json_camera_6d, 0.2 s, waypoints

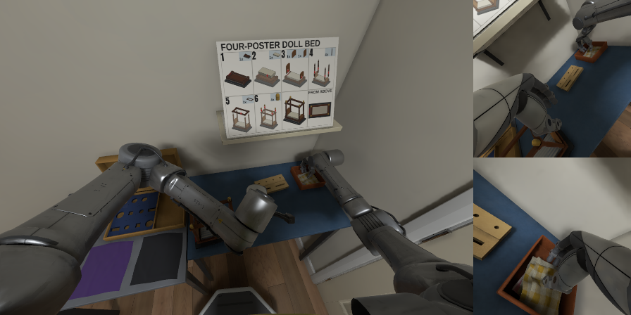R 410 93 942, 7 76 65, -21 -63 75, 31, tips 15 27 134, 25 74 135, 7 74 135, -11 43 71. L 77 187 590, 0 70 71, -13 70 -70, 32, tips 15 -27 134, 25 -75 135, 7 -75 135, -11 -43 72. Base. Head -4 45. Camera 783, 0 -70 -71
{"right": {"position": [0.410, 0.093, 0.942], "rotation": [-0.976, 0.184, -0.116, -0.208, -0.625, 0.752], "gripper": 0.031, "thumb": [0.015, 0.027, 0.134], "index": [0.025, 0.074, 0.135], "middle": [0.007, 0.074, 0.135], "ring": [-0.011, 0.043, 0.071]}, "left": {"position": [0.077, 0.187, 0.590], "rotation": [0.992, 0.089, -0.092, -0.128, 0.704, -0.698], "gripper": 0.032, "thumb": [0.015, -0.027, 0.134], "index": [0.025, -0.075, 0.135], "middle": [0.007, -0.075, 0.135], "ring": [-0.011, -0.043, 0.072]}, "base": [0.000, 0.000, 0.000], "head": [-0.069, 0.785]}

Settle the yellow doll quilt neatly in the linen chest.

{"right": {"position": [0.418, 0.090, 0.939], "rotation": [-0.972, 0.218, -0.090, -0.205, -0.590, 0.781], "gripper": 0.037, "thumb": [0.014, 0.024, 0.134], "index": [0.025, 0.078, 0.135], "middle": [0.007, 0.078, 0.135], "ring": [-0.011, 0.043, 0.070]}, "left": {"position": [0.077, 0.187, 0.590], "rotation": [0.992, 0.089, -0.092, -0.128, 0.704, -0.698], "gripper": 0.032, "thumb": [0.015, -0.027, 0.134], "index": [0.025, -0.074, 0.135], "middle": [0.007, -0.075, 0.135], "ring": [-0.011, -0.043, 0.071]}, "base": [0.000, 0.000, -0.001], "head": [-0.069, 0.784]}
